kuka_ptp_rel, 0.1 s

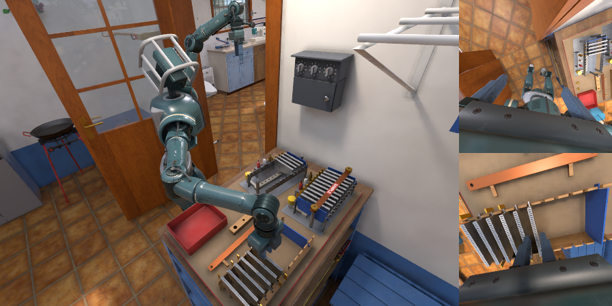R joints 85 92 -84 61 -90 91 24, 304 -711 1022, 1 1 -100, 82 57 1, 19. L joints 160 9 -134 54 -23 115 -148, 396 131 1448, 0 0 -100, 0 -100 0, 110. Torso joints 450. Base. Camera 193 -1086 1683, 7 82 -57, 99 -14 -9

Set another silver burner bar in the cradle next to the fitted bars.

R: PTP_REL {A1 0.01, A2 -0.01, A3 0.02, A4 -0.16, A5 -0.01, A6 0.02, A7 -0.15}
